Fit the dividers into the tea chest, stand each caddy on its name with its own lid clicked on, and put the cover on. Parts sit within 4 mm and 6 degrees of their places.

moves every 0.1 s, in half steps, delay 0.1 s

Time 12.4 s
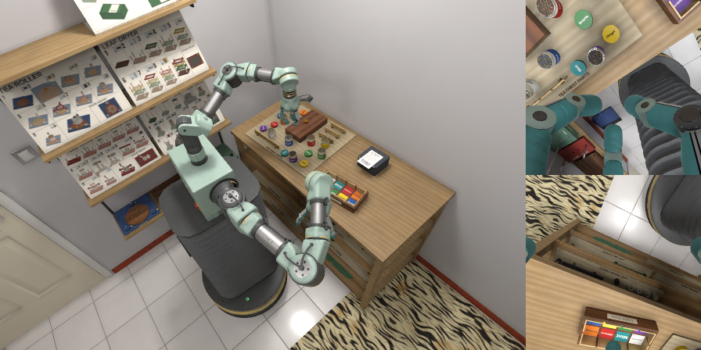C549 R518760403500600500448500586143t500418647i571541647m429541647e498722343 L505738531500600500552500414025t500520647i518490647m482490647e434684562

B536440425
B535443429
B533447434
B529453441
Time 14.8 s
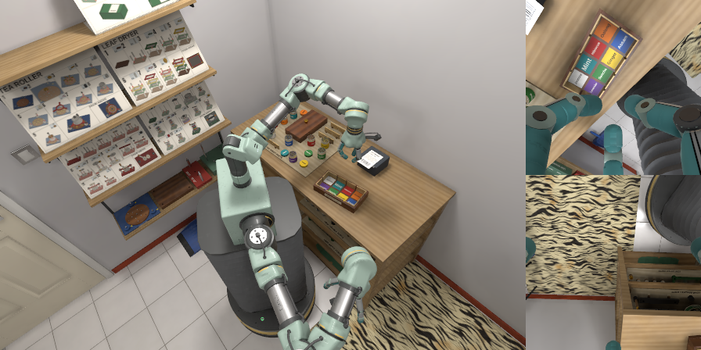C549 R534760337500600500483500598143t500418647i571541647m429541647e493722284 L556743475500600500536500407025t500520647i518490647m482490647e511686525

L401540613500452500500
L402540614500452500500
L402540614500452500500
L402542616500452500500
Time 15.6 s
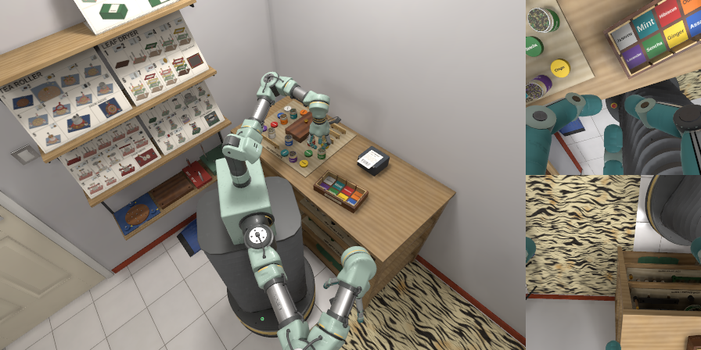C549 R534760337500600500483500598143t500418647i571541647m429541647e492722284 L527756509500600500577500436025t500520647i518490647m482490647e479699557

L401540613502452501500
L401542613502454501500
L402542614502454501500
L401542611500454500500
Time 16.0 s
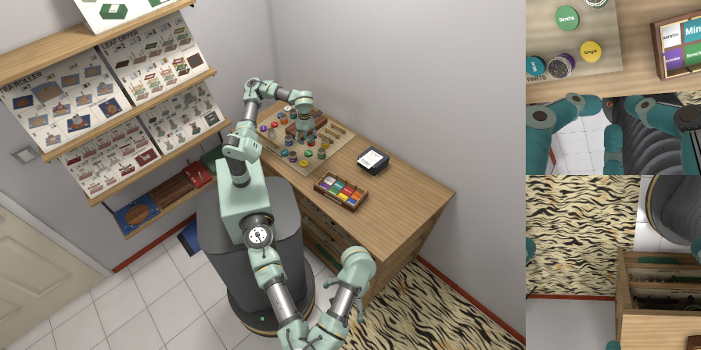C549 R534760337500600500483500598143t500418647i571541647m429541647e492722284 L512763527500600500590500457025t500520647i518490647m482490647e457710566

L403540612500452500500
L401540611500452500500
L401540613502452501500
L401542613501452503500e380586477
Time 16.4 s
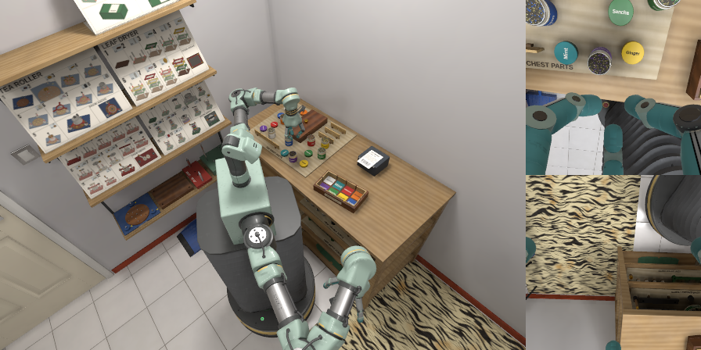C549 R534760337500600500483500598143t500418647i571541647m429541647e493722284 L498769544501600499598499480025t500520647i518490647m482490647e435723568

L401542613501452503500
L403542612501452503500
L403542612502452501500e402530465
L401540613502452501500e405512464
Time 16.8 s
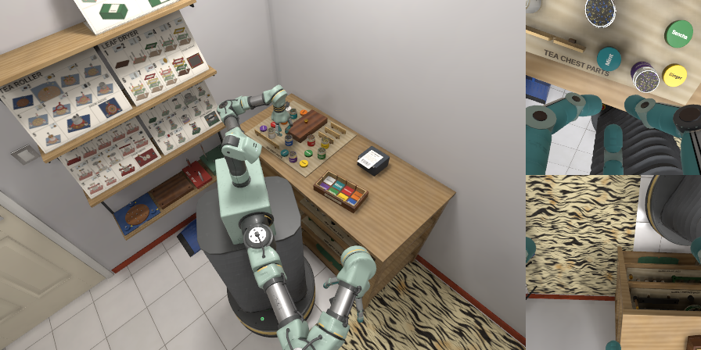C549 R534760337500600500483500598143t500418647i571541647m429541647e493722284 L483776561500600499600500505025t500520647i518490647m482490647e417736564

L401540613502452501500e417510464
L400538615502452501500e432514466
L401538613502454501500e443508470
L401540613502454501500e452502474
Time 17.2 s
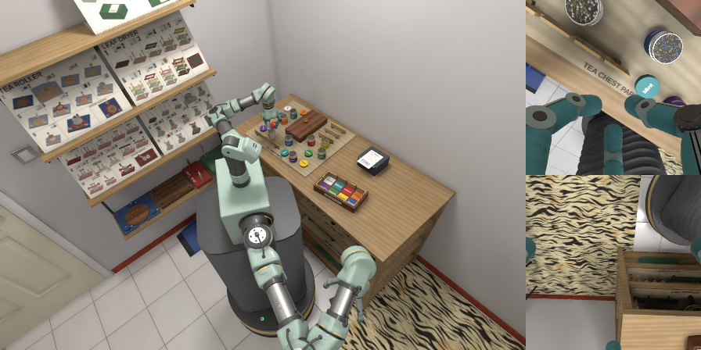C549 R534760337500600500483500598143t500418647i571541647m429541647e493723284 L469782578500600499595500530025t500520647i518490647m482490647e404738559

L401542613502454501500
L404538610502454501500
L409536603502456501500
L423530585502462501500e495510496
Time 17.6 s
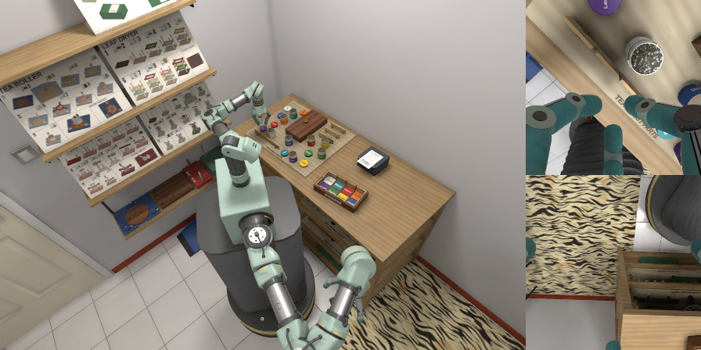C549 R534760337500600500483500598143t500418647i571541647m429541647e493722284 L454788595500600499585500552025t500520647i518490647m482490647e398739555

L442522565502472501500
L463514539502482501500
L481506520
hold
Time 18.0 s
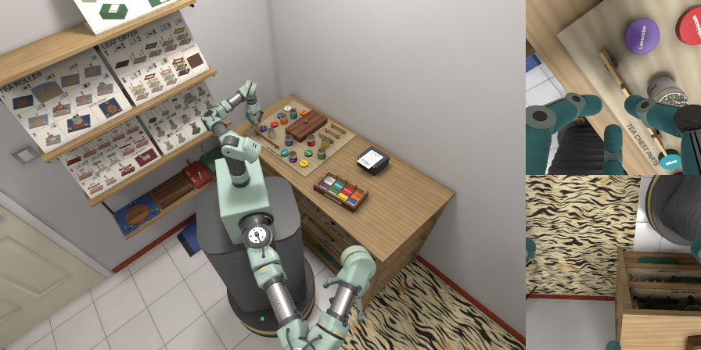C549 R534760337500600500483500598143t500418647i571541647m429541647e493723284 L445792605500600500576500564025t500520647i518490647m482490647e397740555

hold
L498496499
hold
L498500499
L497516501
L499534504501500498500
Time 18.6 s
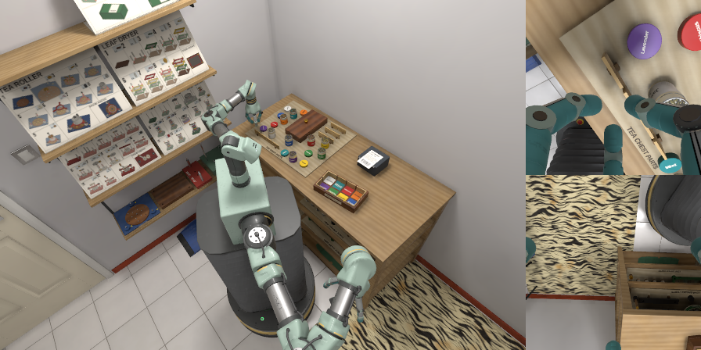C549 R534760337500600500482500598143t500418647i571541647m429541647e493723284 L445793606500600500576500565025t500520647i518490647m482490647e397740555

L499558504
L499574504e507540494
L497580501e509544495
L498576499e510544496
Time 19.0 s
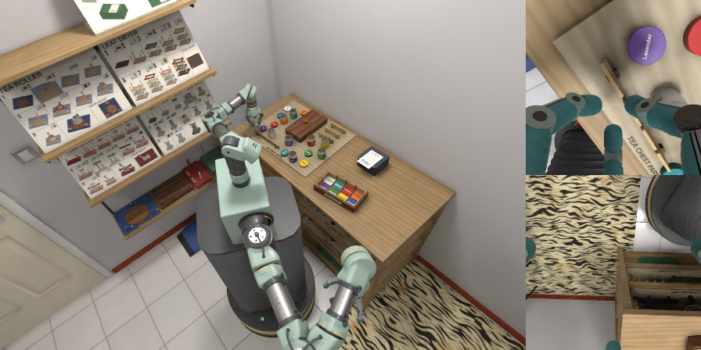C549 R534760337500600500482500598143t500418647i571541647m429541647e493723284 L445800607500600500576500565025t500520647i518490647m482490647e398743555

L499568497
L499556497
L499536497
hold
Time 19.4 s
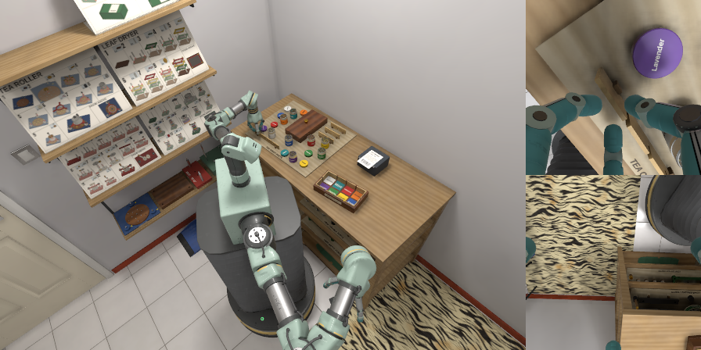C549 R534760337500600500483500598143t500418647i571541647m429541647e493722284 L445811607500600500576500565025t500520647i518490647m482490647e399749554

L498506499
hold
hold
hold
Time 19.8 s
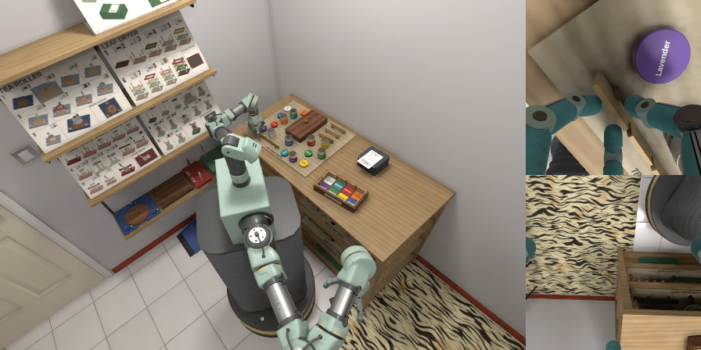C549 R534760337500600500483500598143t500418647i571541647m429541647e493722284 L445814607500600500576500565025t500520647i518490647m482490647e399750553

hold
hold
L501498498
L501498496
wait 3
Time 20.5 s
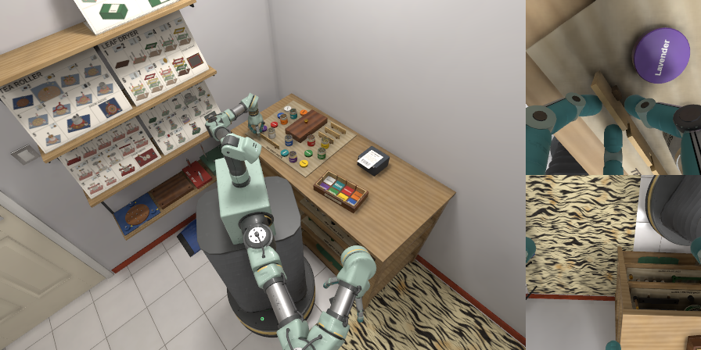C549 R534760337500600500483500598143t500418647i571541647m429541647e493722284 L445814607500600500576500565025t500520647i518490647m482490647e399750553

hold
Lt500495500i496503500m504503500
hold
Lt500495500i496503500m504503500
Lt500495500i495502500m505502500
Lt500495500i495502500m505502500
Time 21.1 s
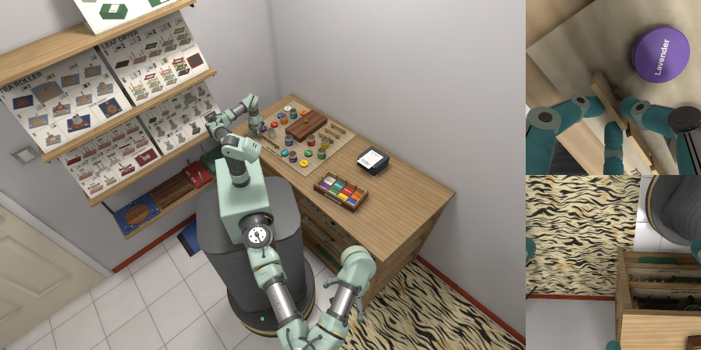C549 R534760337500600500483500598143t500418647i571541647m429541647e493722284 L445814607500600500576500565016t500516647i514492647m486492647e399750553

Lt500495500i495502500m505502500
Lt500499500i495503500m505503500
Li495504500m500501500
Lt500501499i495504499
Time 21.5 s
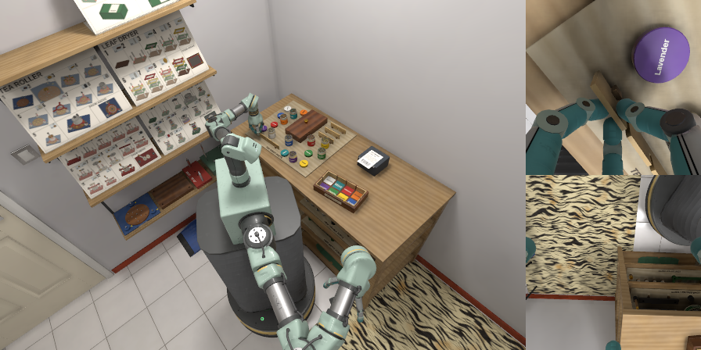C549 R534760337500600500483500598143t500418647i571541647m429541647e493722284 L445814607500600500576499565008t500512647i510493647m490493647e399750553

Lt500495498i496503497m505503497
Lt500489495i490507492m512508493
Lt500484492i484510488m518511488
L498484499t500484492i483512487m518512488
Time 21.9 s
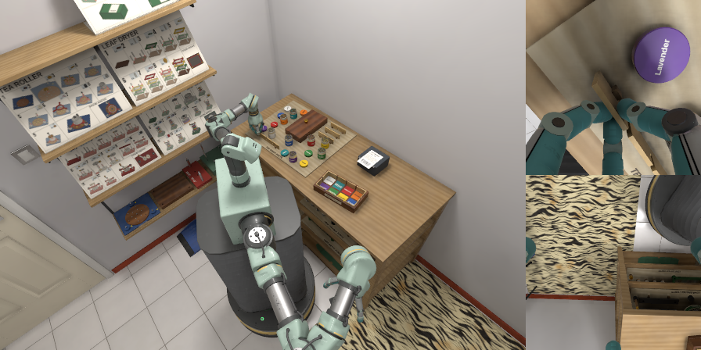C549 R534760337500600500483500598143t500418647i571541647m429541647e493722284 L445814607500600500576500565003t500512647i506495646m493495646e399750553

L498462499t500484491m517511488
L502432494
L508406486500498500500e493460508
L527400466e493464506
